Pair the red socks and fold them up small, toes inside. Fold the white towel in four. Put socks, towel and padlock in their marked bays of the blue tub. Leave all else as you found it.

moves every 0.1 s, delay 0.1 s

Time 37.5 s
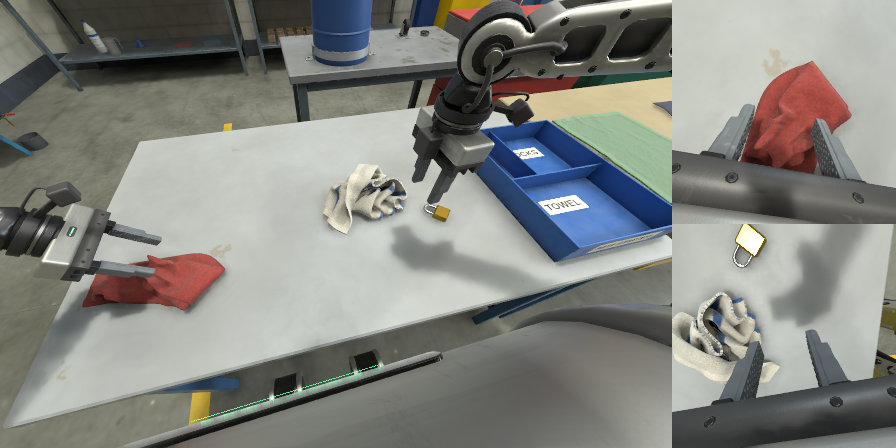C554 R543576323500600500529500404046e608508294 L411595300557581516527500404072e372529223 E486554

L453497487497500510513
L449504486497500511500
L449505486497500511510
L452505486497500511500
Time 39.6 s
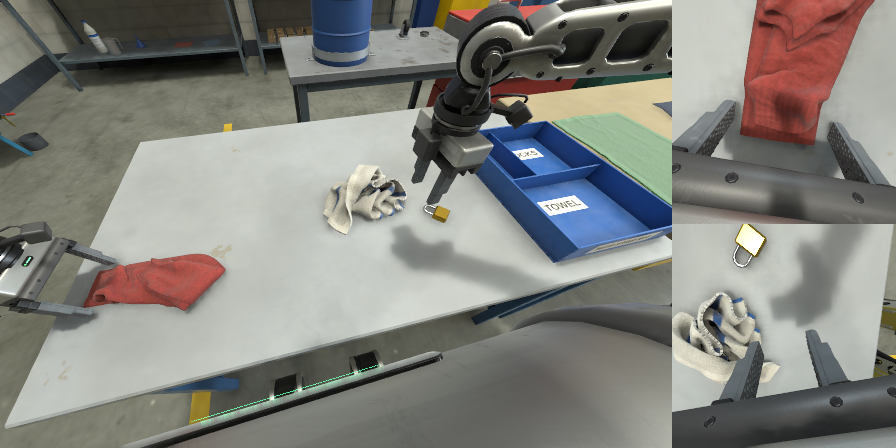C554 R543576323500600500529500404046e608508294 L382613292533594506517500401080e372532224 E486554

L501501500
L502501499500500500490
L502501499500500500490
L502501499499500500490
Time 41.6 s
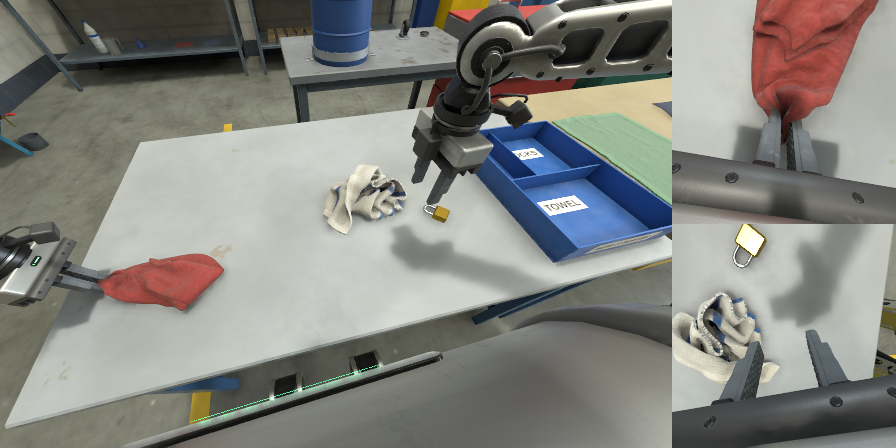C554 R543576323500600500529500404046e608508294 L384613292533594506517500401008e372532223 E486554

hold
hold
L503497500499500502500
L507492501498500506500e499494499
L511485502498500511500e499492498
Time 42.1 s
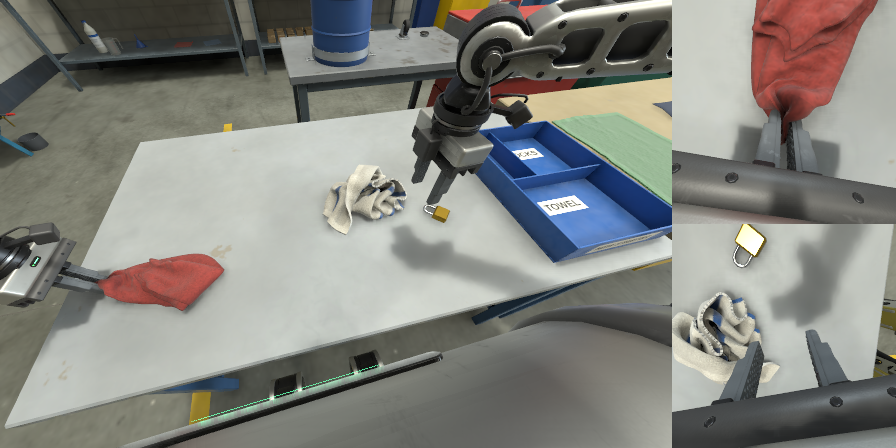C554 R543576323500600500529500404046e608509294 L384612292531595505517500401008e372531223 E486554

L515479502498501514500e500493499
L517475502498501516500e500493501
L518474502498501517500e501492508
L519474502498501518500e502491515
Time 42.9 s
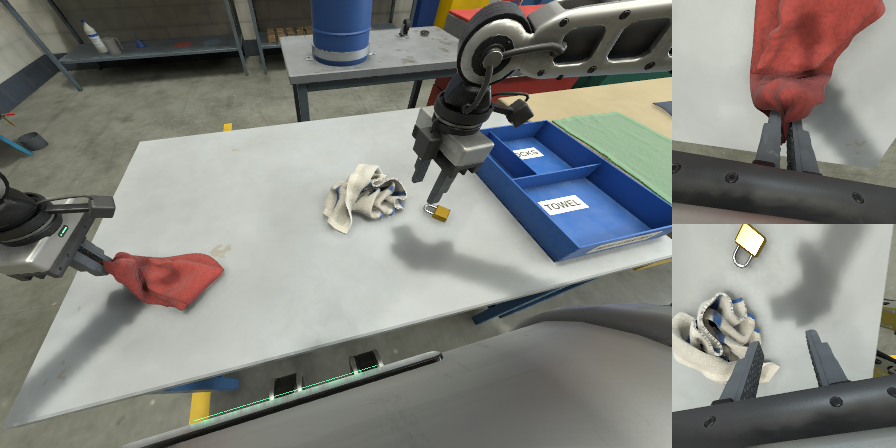C554 R543576323500600500529500404046e608508294 L398594294488599500515502401008e372524231 E486554

L519497502497500517500
L519501502497500517500
L519502502497501517500
L520503502497501517500e524496548
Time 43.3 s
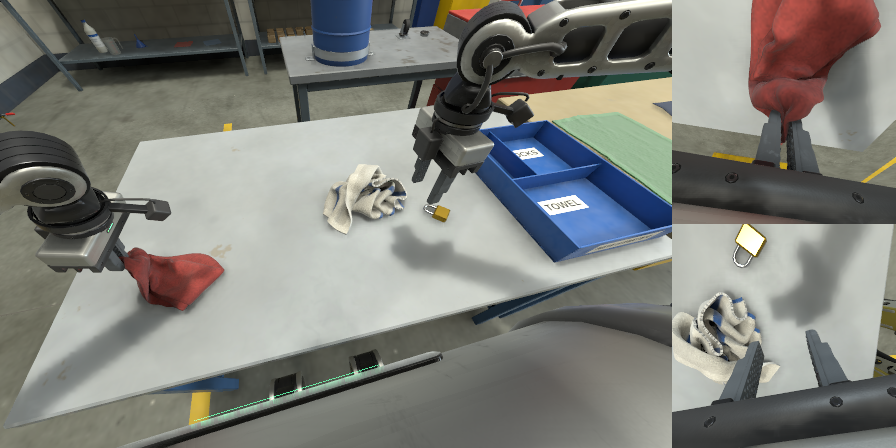C554 R543576323500600500529500404046e608508294 L406592294463593496513501401008e377522247 E486554

L522505502497500517500
L527511504497500514500
L531519504498501509500
L529524503499501504500
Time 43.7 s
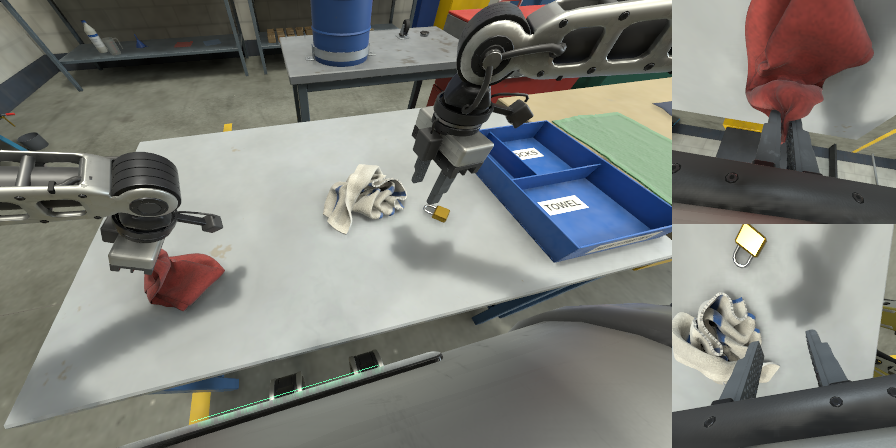C554 R543576323500600500529500404046e608508294 L415594296442581493512501401008e389522268 E486554

L524526502
L516523501500500500500
L510517501500500500508
L506508501
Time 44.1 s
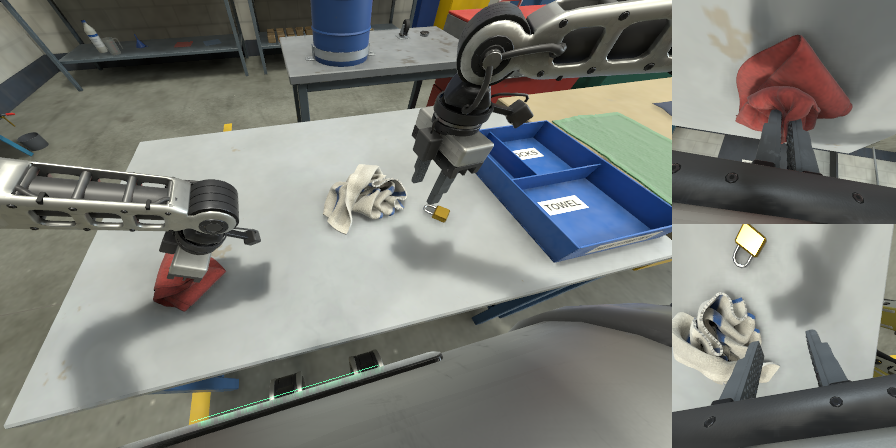C554 R543576323500600500529500404046e608508294 L426605297438578493511500401009e400531279 E486554

L505501501500500499504
L511496501
L518494502500500500520e512495510
L520492503e518492513
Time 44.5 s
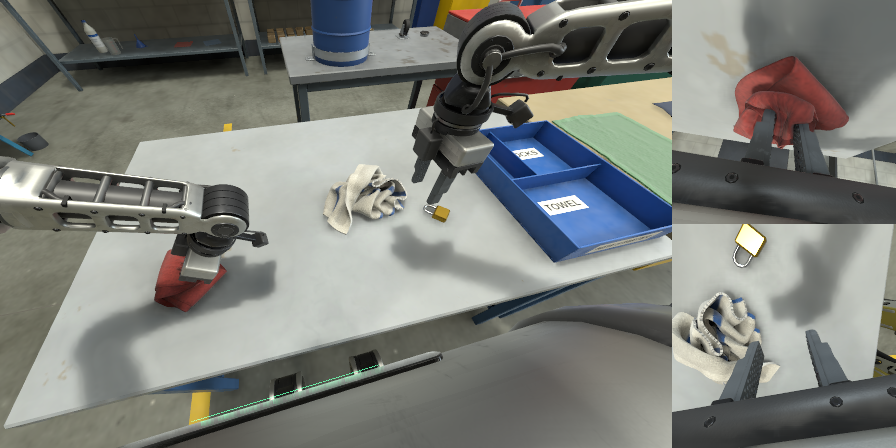C554 R543576323500600500529500404046e608508294 L429606297439579493511500401020e401531280 E486554

L518491503500500500515e517487512
L513493501e512489507
L507496500
L503498500
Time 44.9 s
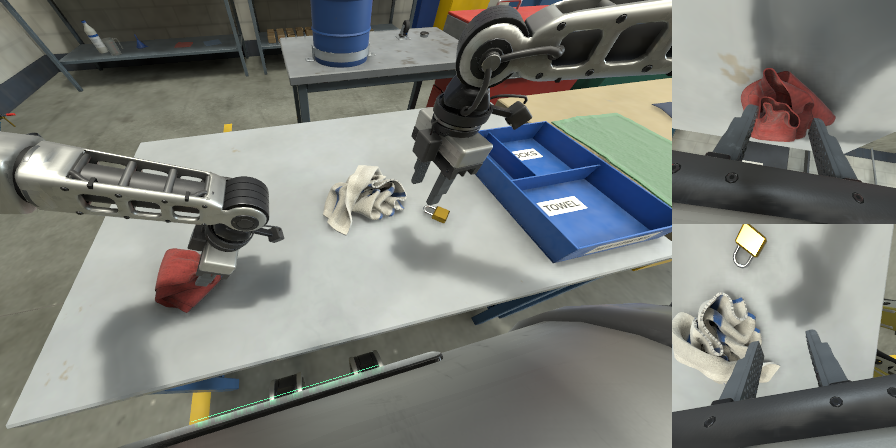C554 R543577323500600500529500404046e608509295 L437603298439579493511500401055e408527285 E486554

hold
hold
hold
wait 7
R493503501 L502490501
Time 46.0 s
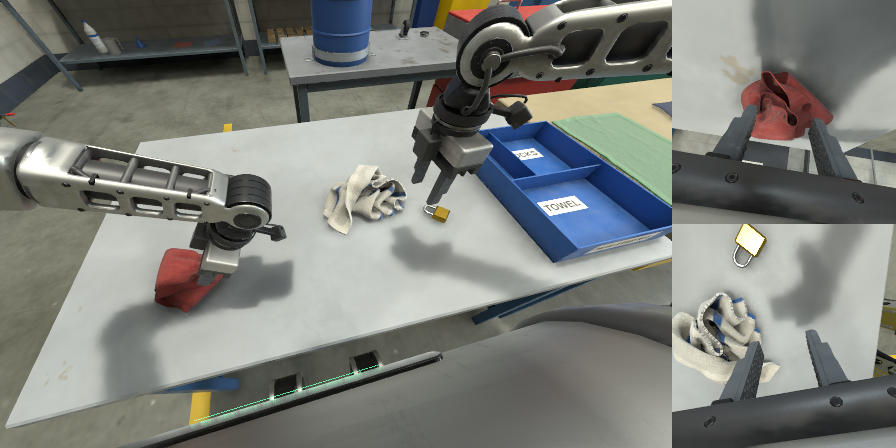C554 R543577323500600500529500404046e608509295 L437603298439579493511500401055e408527285 E486554

R485507502500501500500 L503479501e502482500
R474513503500502500500 L504467501500500496500e497467495
R466517503 L503460500501500492496e492459488
R460519504500502500500 L500466499502500487500
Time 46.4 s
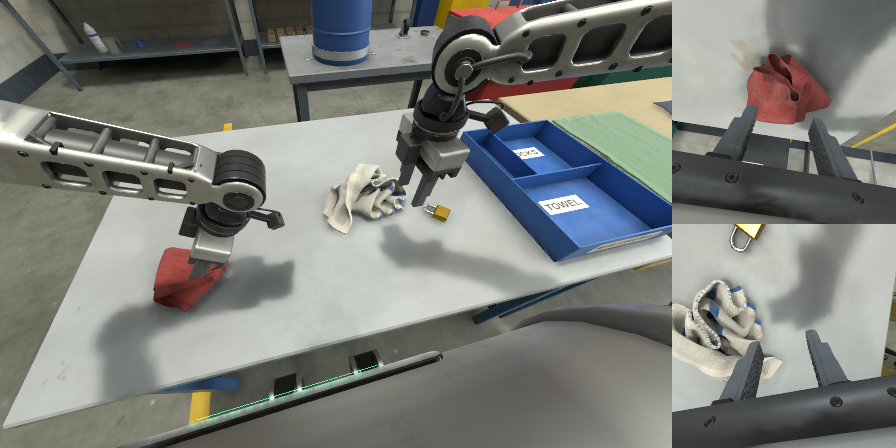C554 R533581324500600500527500404046e599506302 L439589298443582494511500401051e407515282 E486554

R457520504500503500500 L496478497502500483500
R456521505500503501500 L494484497502500482500
R457521505500503501500 L494485497502500482496
R460520504e457507518 L494485497502500481500
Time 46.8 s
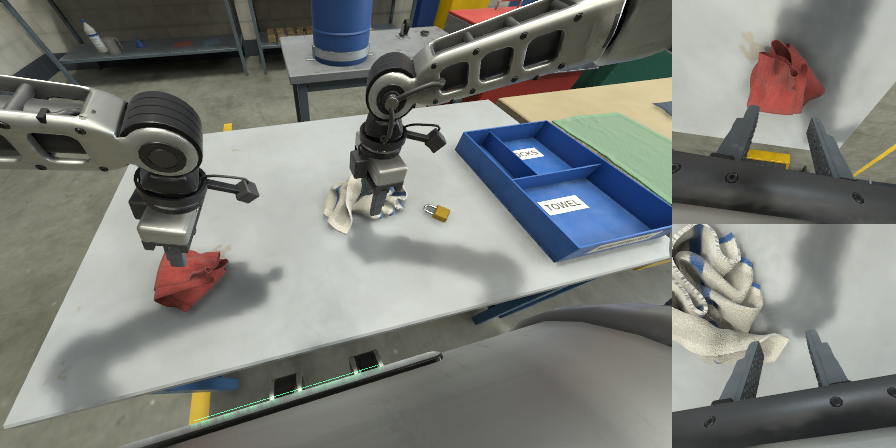C554 R517589326500600500524500403046e585507311 L437582297463593496511501401047e396511273 E486554

R464517503500502500500e462505513 L494484498502500481500
R472513503 L494485498502500482500
R482509502501501501500 L495486497502500484497
R491504501501501501500 L496489498501500488500
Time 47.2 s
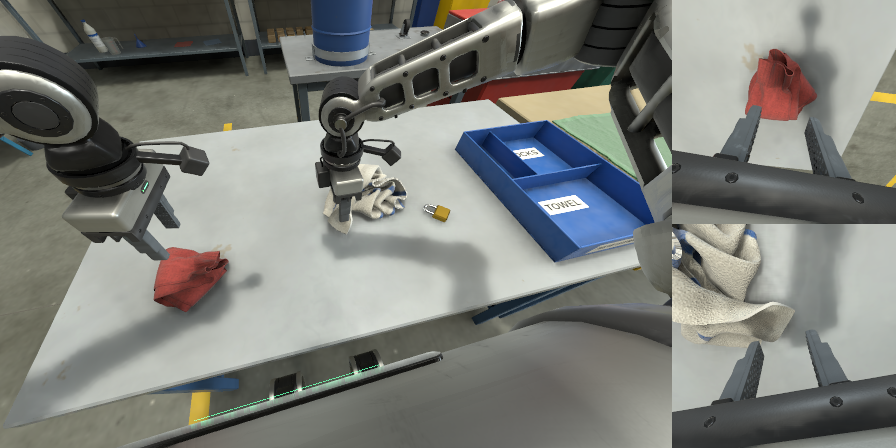C554 R503595327501600499521499402046e569510317 L435575296489599499511500401044e383512257 E486554

L498492499501499491500
L499496500
L500499500500500499500
hold
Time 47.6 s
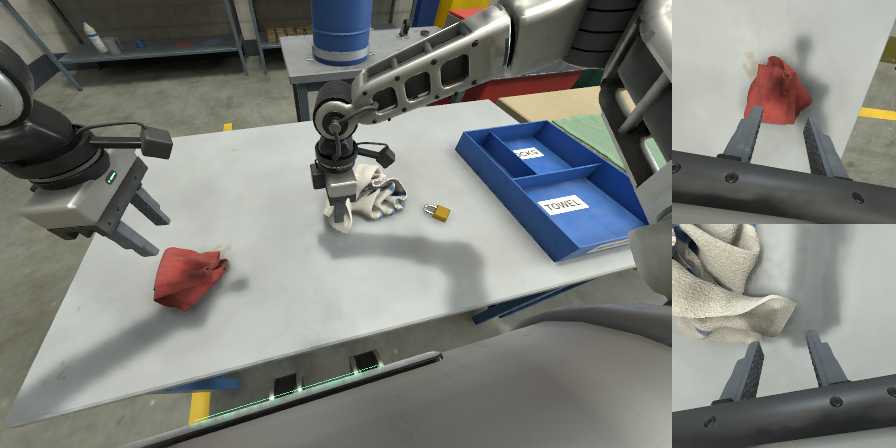C554 R502596328500600500520500402046e567511318 L434572296500600500512500401044e379514249 E486554

hold
R503506500501500500497
R507514500502499500500
R510523499502499501500
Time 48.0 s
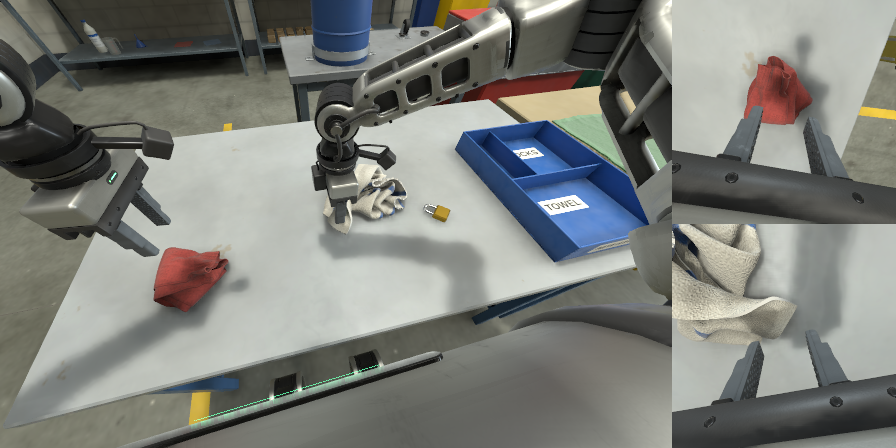C554 R503598328500600501521501402043e567511318 L434572296500600500512500401044e379514249 E486554

R511527499503499501500
R509526499
R505523499
R502519500501500500500
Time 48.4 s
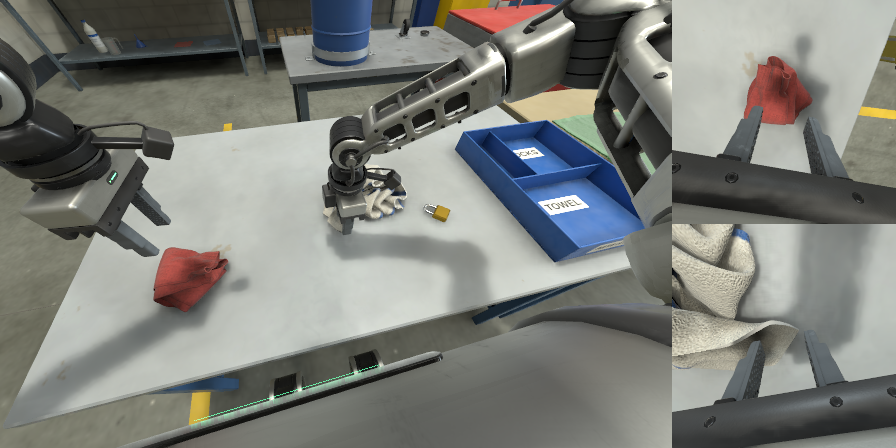C554 R506608327499600504522504403043e569516319 L434572296500600500512500401044e379514249 E486554

R500514501501500500489
R499508502
R499503503500500500490
R499502504
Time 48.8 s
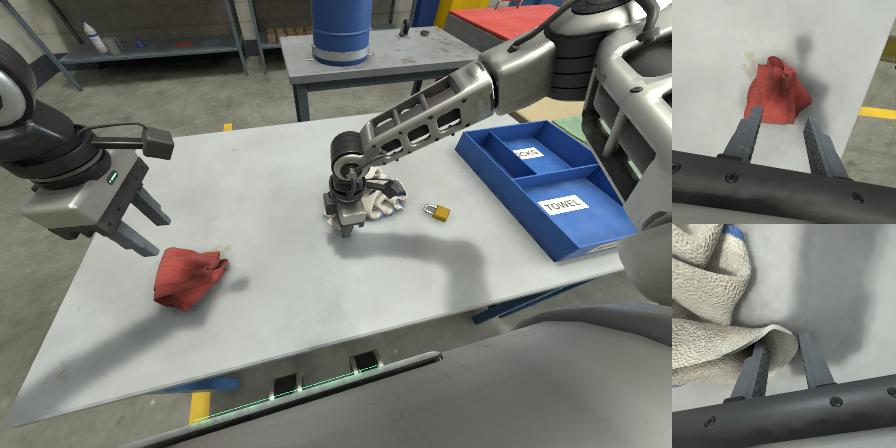C554 R506613328499600506522506403022e568519320 L434572296500600500512500401044e379514249 E486554

R500502504499500500490
R500502505
R500502505500500500494
R499503505500500500494
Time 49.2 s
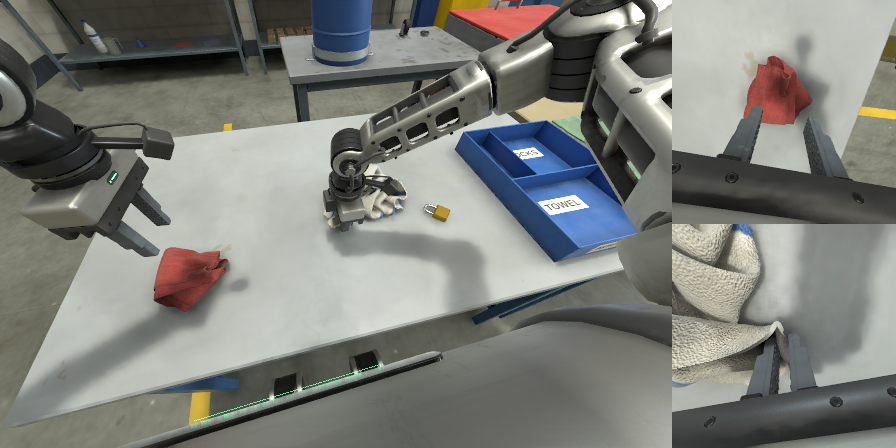C554 R506613330499600505522505403005e568520320 L434572296500600500512500401044e379514249 E486554

R499503504
hold
R500503501
R500503501500500499490
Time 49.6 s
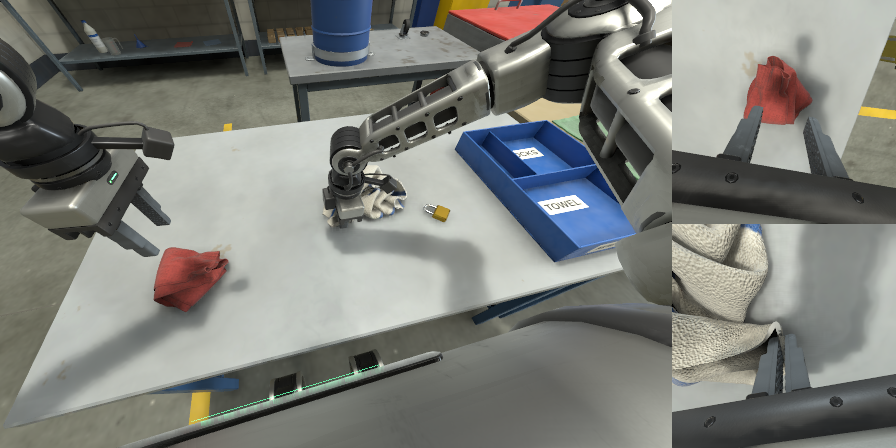C554 R506613331498600505522506403005e568520320 L434572296500600500512500401044e379514249 E486554

hold
R501503500
hold
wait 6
R499494497499498500500
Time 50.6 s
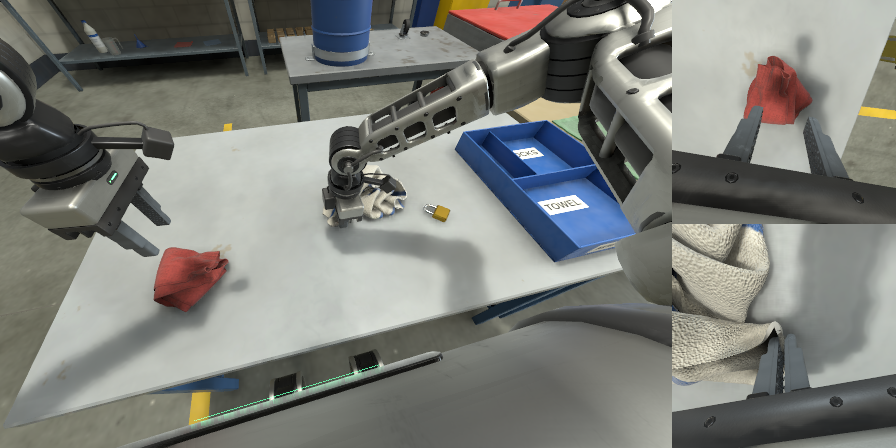C554 R506613331499600506522506403004e567520320 L434572296500600500512500401044e379514249 E486554

R497483494499496500500e502487498
R494468491499494500500e502480497
R492456488499492501500e504476495
R491449487499491501500e506473493
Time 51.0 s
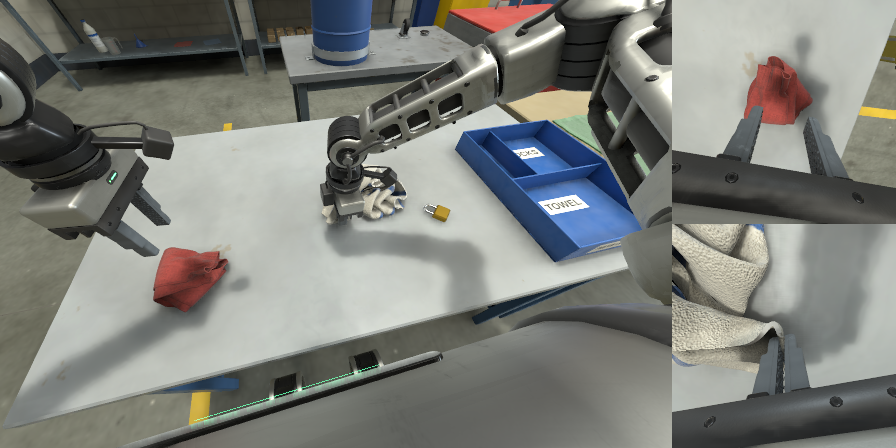C554 R504604328498600505528505404004e569513318 L434573296500600500512500401044e379514249 E486554

R491448486499490501500e505475492
R490447485499490501500e504475491
R490448485499490501500e503476491
R491448486499490501500
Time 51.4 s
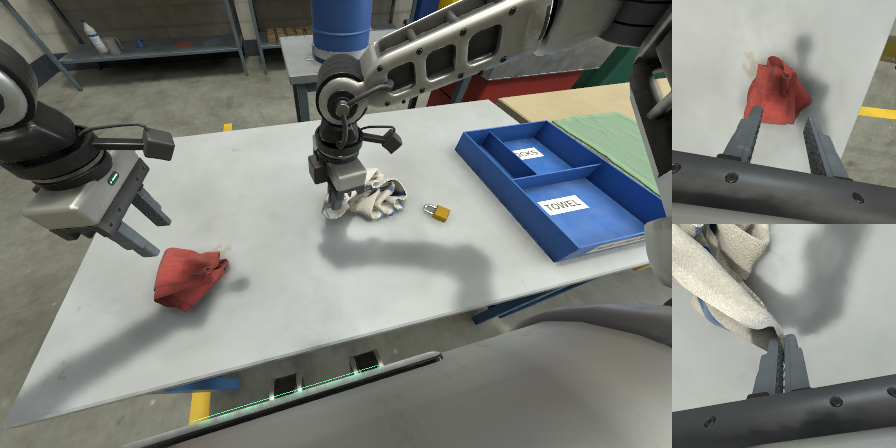C554 R500581322496600503541505409004e571502314 L434572296500600500512500401044e379514249 E486554

R491448486499490501500
R490447486499491501500
R490447486500491501500
R490448485500490501500e495479489
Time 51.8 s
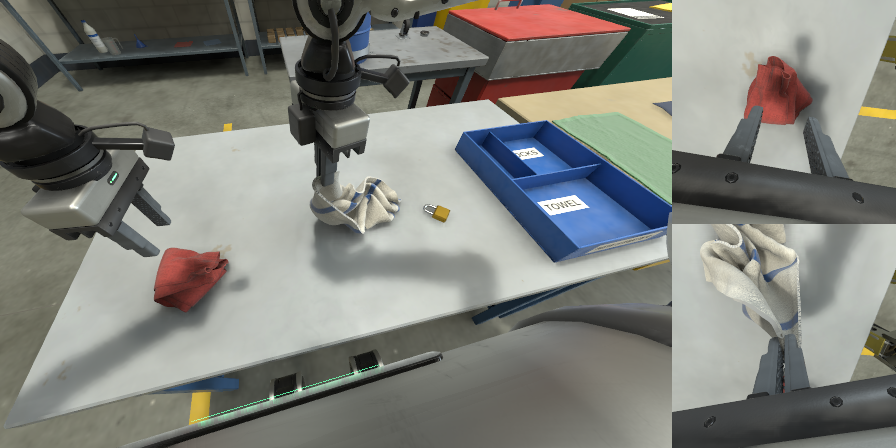C554 R496561317494600502551505414004e571496312 L434573296500600500512500401044e379514249 E486554

R490448485500490501500e494479489
R490448486499490501500e493480489
R490448486499491501500
R490448486500491501500
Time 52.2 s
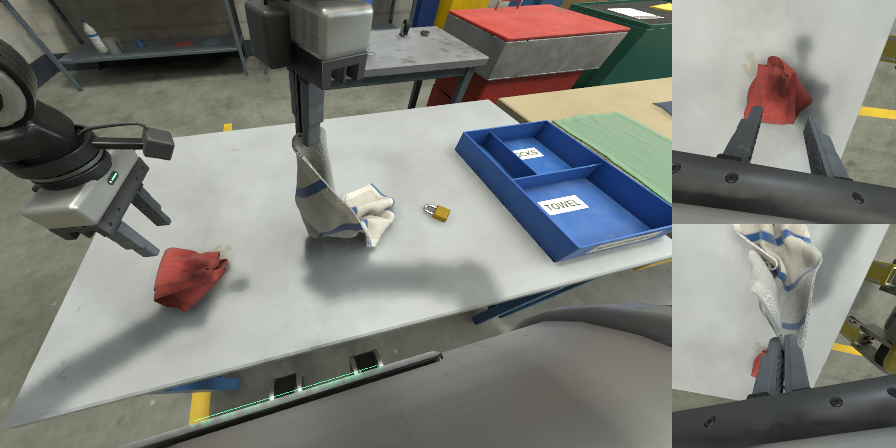C554 R492536310492600500564506424004e568485306 L434573296500600500512500401044e379514249 E486554

R490447486500490502500
R491447486500490502500
R491448486500490501500
R490448486500491501500e482481485
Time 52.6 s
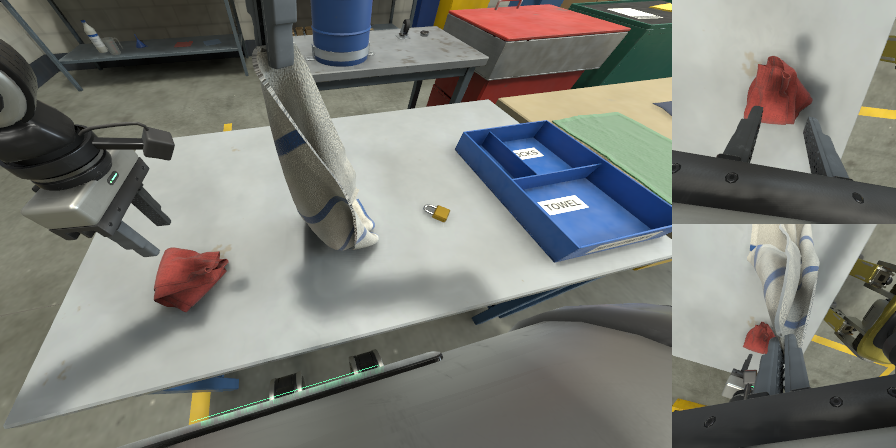C554 R488513304489599499574507433004e562478301 L434573296500600500512500401044e379514249 E486554

R490448486500491502500e480481483
R490447485500490502500e478482482
R492451489501490501500e476484482
R498469505502493501500e486488485
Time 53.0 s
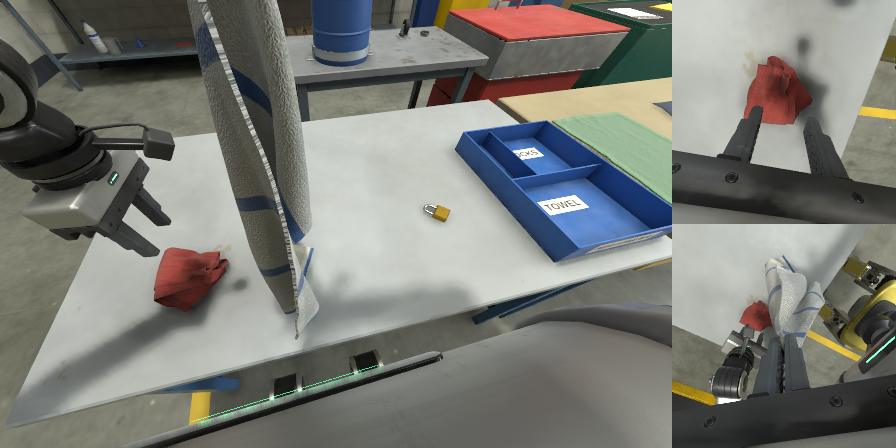C554 R484494299487599498582509443004e555472296 L434573296500600500512500401044e379514249 E486554

R505490524503496500500e498497495 L501501500
R510507537503498500500e507504505 L508502504500497500500
R512518541503499499500e512505507 L518504509501493499500
R514523542504500498500e512506508 L530508516502489498500
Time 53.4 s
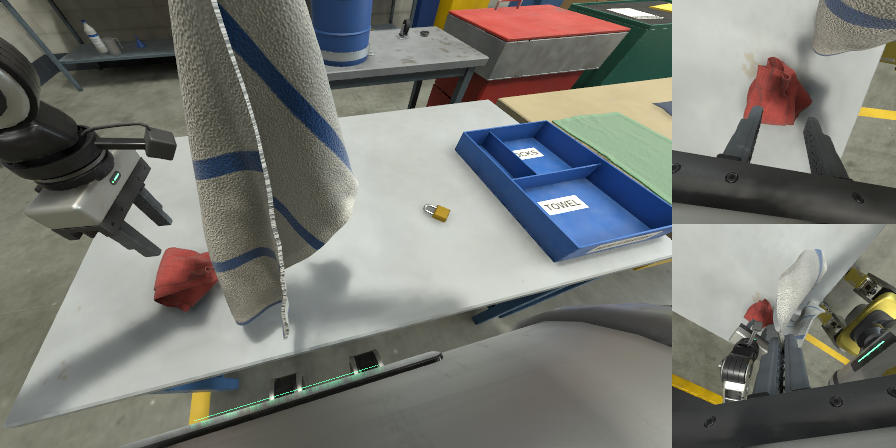C554 R485487306487599500585511449004e552470293 L435573296500600500513500401044e379514251 E486554

R514523543505500497500e509509510 L539510521503486498500
R514523545504500496500e504511512 L545511523503484498500
R515524546504500494500 L548512524503482497500
R515524547505500493500 L549512524503482497500e536498539
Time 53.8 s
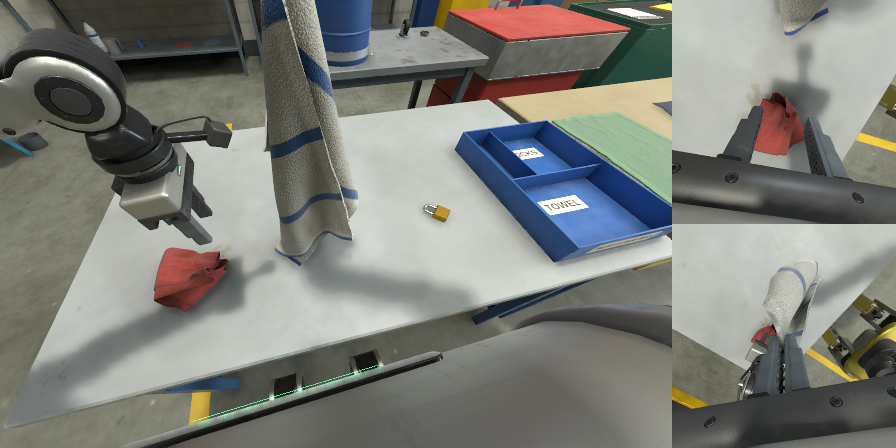C554 R492498327493600506586509450004e556475299 L453577305502600504535503406044e392513269 E486554

R515524548505500493500 L549512525503482497500
R516525548505500493500 L548511525503482496500
R516525549506500494500 L548512525502482496500
R515525548507500496500 L548512525503483496500
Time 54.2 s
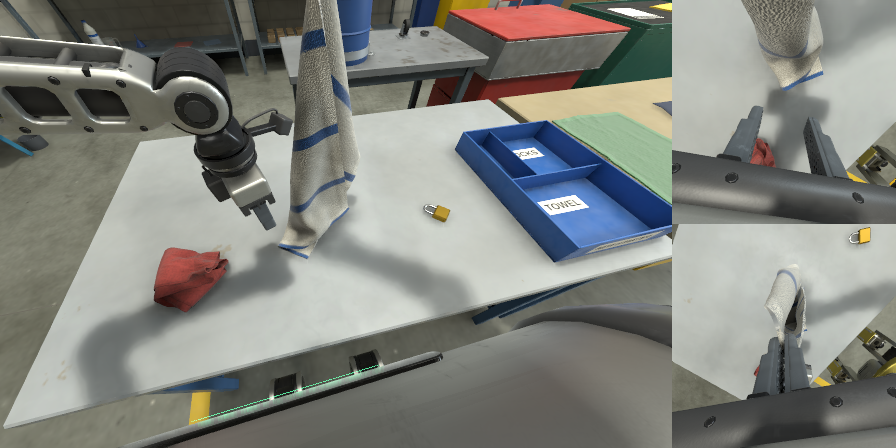C554 R498507345502599512586504450004e554479303 L471582314504600508556504417044e404514280 E486554

R516526548507500497500 L549511525503483496497e543507523
R516526548507500498500 L549511525502482495497e543507519
R515526548507500498500 L548512525502482495500
R514525546507500498500 L546512523502483496500
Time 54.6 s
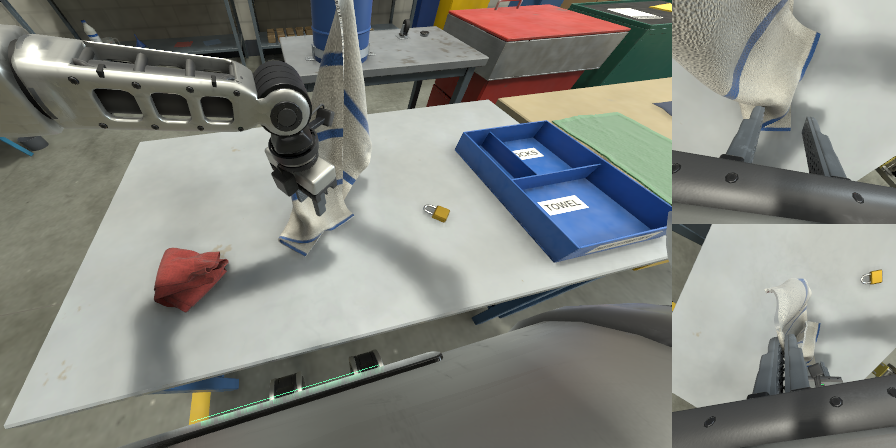C554 R505518365507598521587504450004e553486308 L492587325507599513575503434041e423517290 E486554

R513523542506500498500 L542510522502485496500
R510518532505500498500 L532507517502488496500
R506512521504500499500 L521505512502492497500
R502505510 L510502506
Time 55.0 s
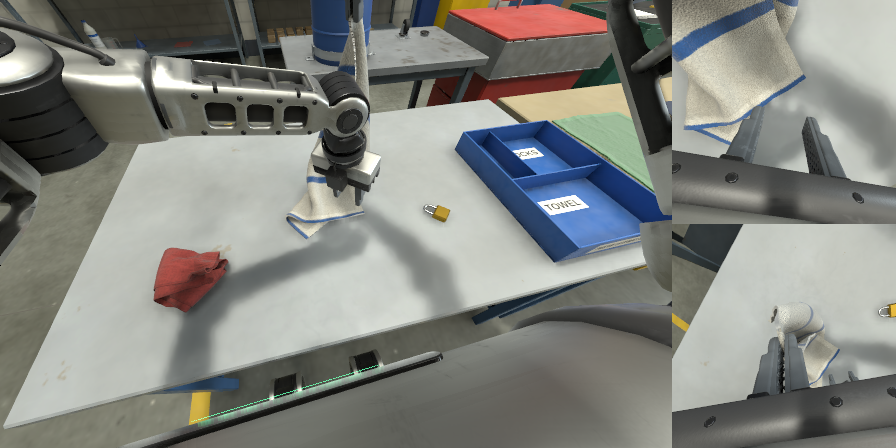C554 R510528382510595528587506450004e549493312 L509591333510598517588500453041e440523294 E486554

R501501503
L500500500500500500500
R499499500500499500500 L499500500
hold
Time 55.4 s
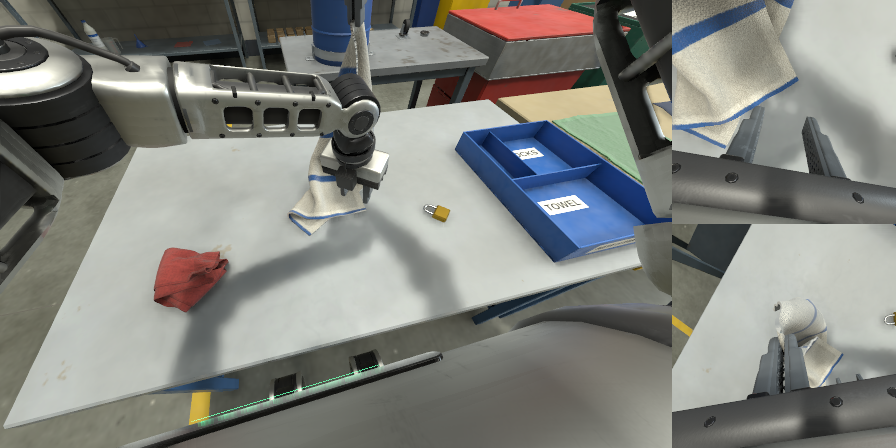C554 R511530385510595530587507450004e549495313 L512592335510598518589499455041e443524295 E486554

hold
hold
hold
hold
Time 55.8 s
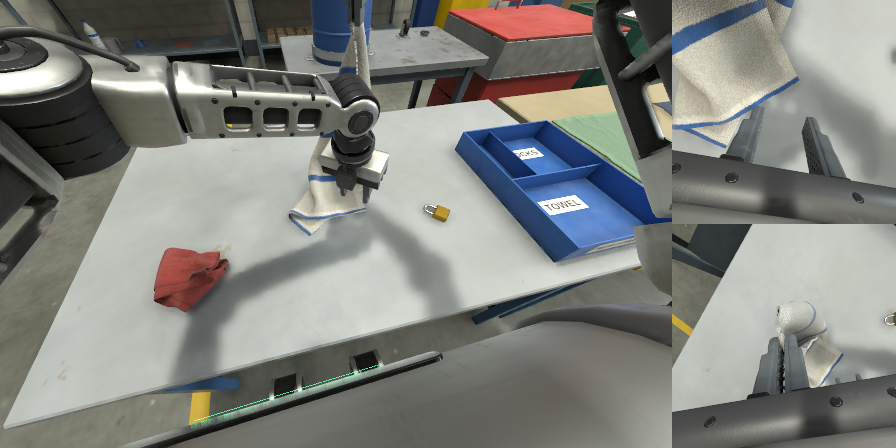C554 R511529385510595530587507451004e548495313 L512592335510598518589499455041e443524295 E486554

hold
hold
hold
hold
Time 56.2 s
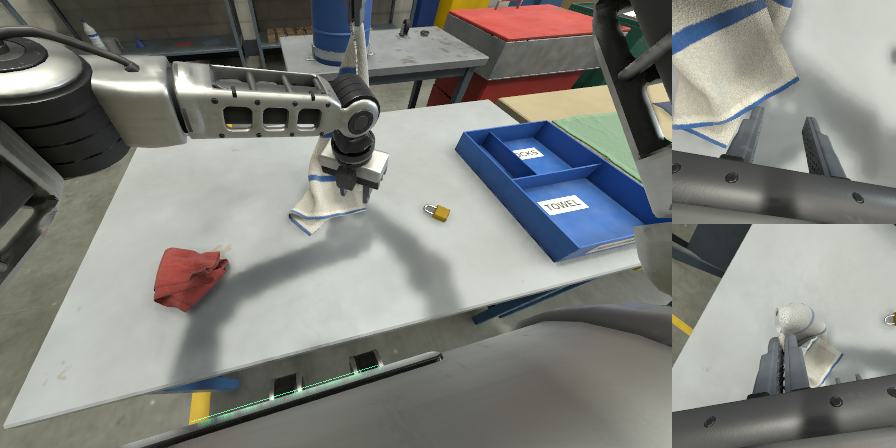C554 R511529385510595530587507451004e548495313 L512592335510598518589499455041e443524295 E486554

hold
hold
hold
hold
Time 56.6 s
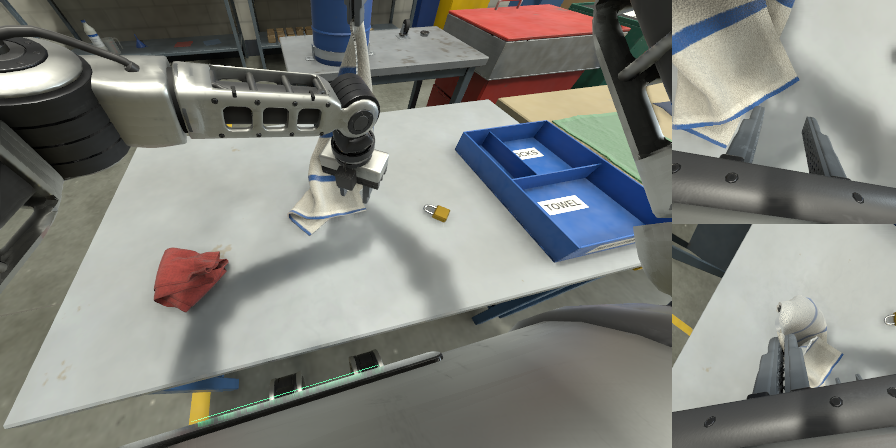C554 R511529385510595530587507451004e548495313 L512592335510598518589499455041e443524295 E486554

hold
hold
hold
hold
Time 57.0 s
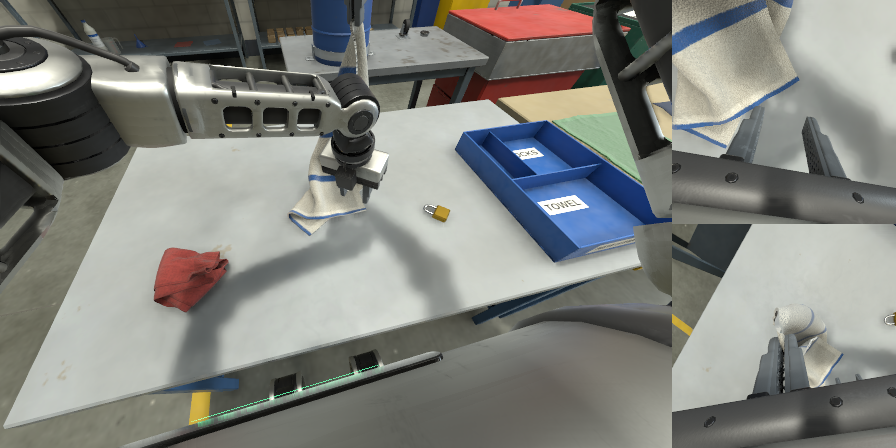C554 R511529385510595530587507451004e548495313 L512592335510598518589499455041e443524295 E486554

hold
hold
hold
hold
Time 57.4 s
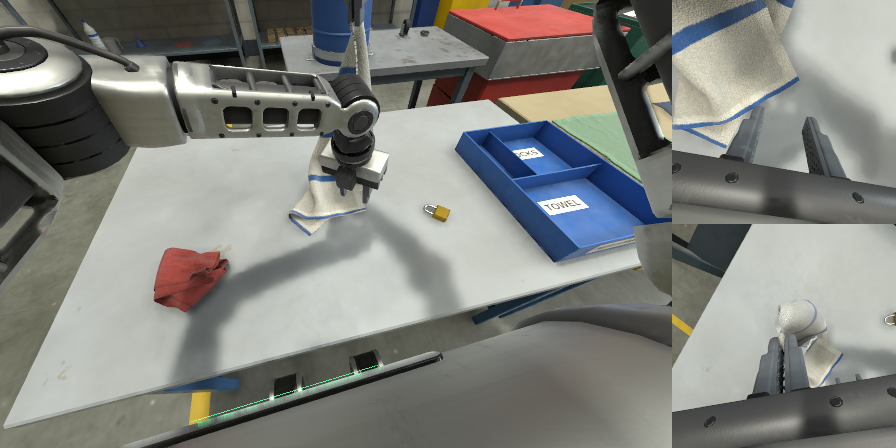C554 R511529385510595530587507451004e548495313 L512592335510598518589499455041e443524295 E486554

hold
hold
hold
hold
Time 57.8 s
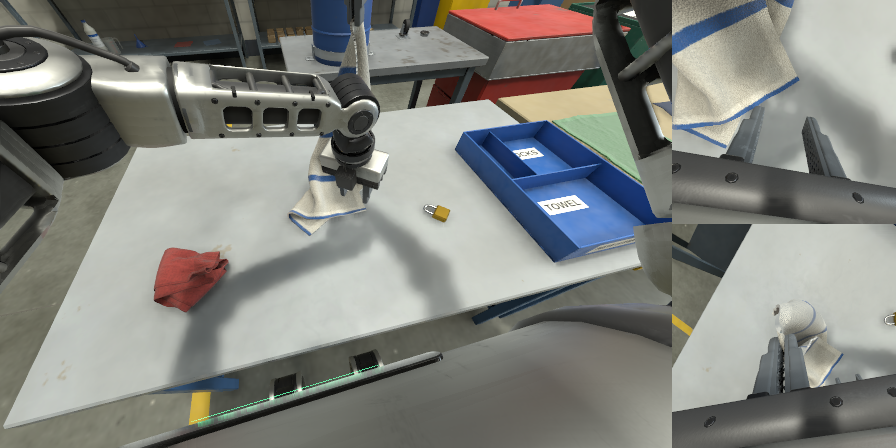C554 R511529385510595530587507451004e548495313 L512592335510598518589499455041e443524295 E486554

hold
hold
hold
hold
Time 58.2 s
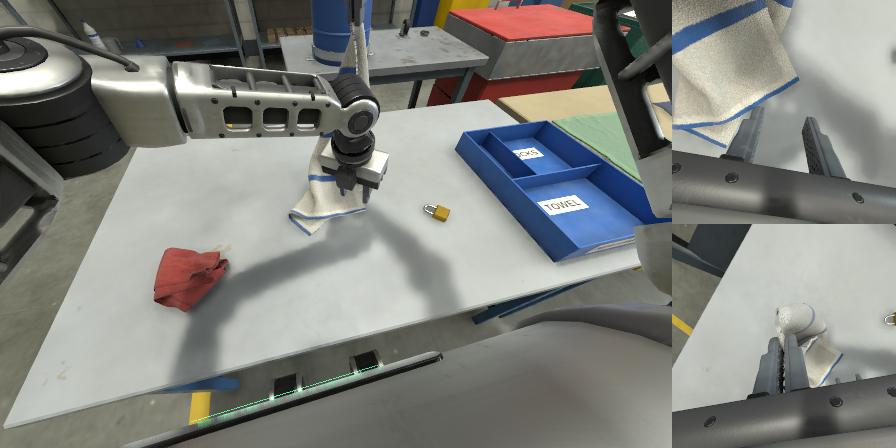C554 R511529385510595530587507451004e548495313 L512592335510598518589499455041e443524295 E486554

hold
hold
hold
hold
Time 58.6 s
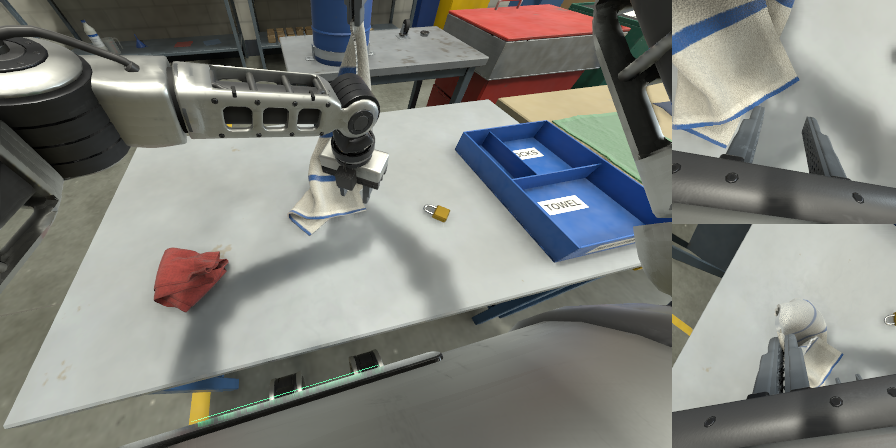C554 R511529385510595530587507451004e548495313 L512592335510598518589499455041e443524295 E486554

hold
hold
hold
hold
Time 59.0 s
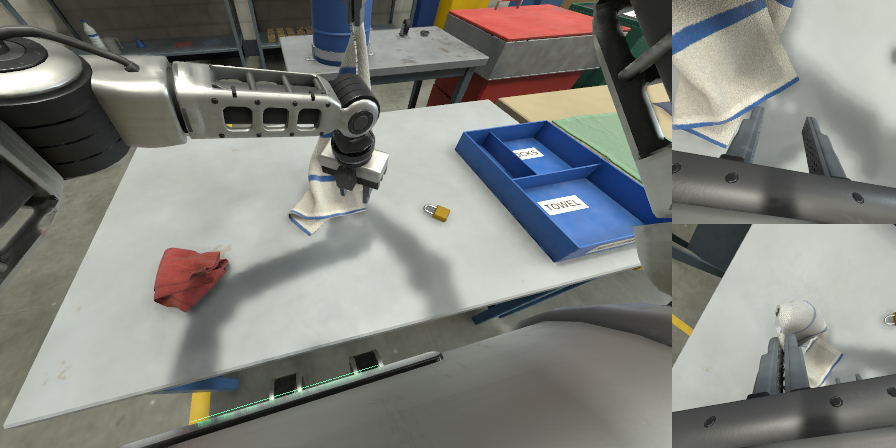C554 R511529385510595530587507451004e548495313 L512592335510598518589499455041e443524295 E486554

hold
hold
hold
hold
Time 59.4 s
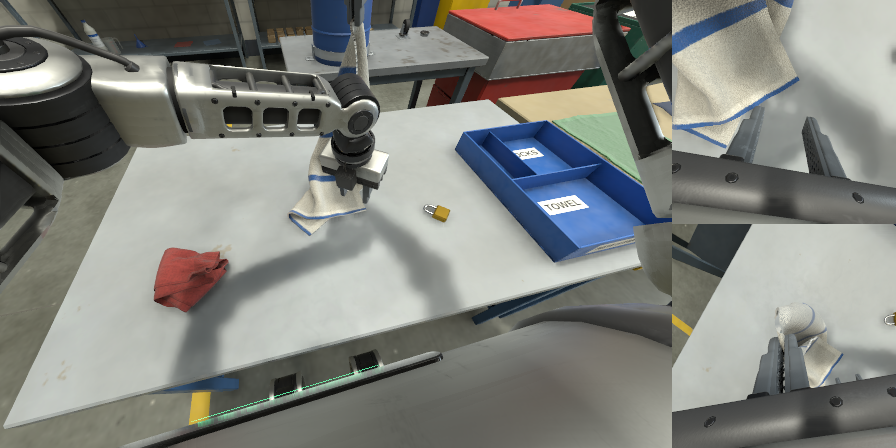C554 R511529385510595530587507451004e548495313 L512592335510598518589499455041e443524295 E486554

hold
hold
hold
hold
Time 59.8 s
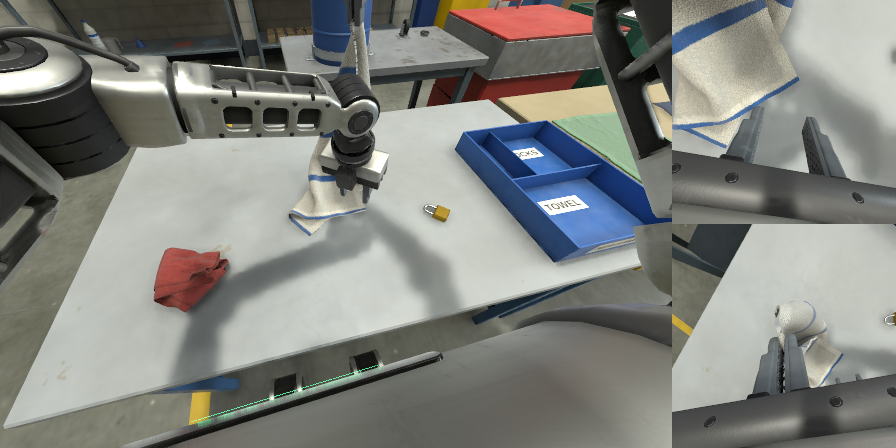C554 R511529385510595530587507451004e548495313 L512592335510598518589499455041e443524295 E486554

hold
hold
hold
hold
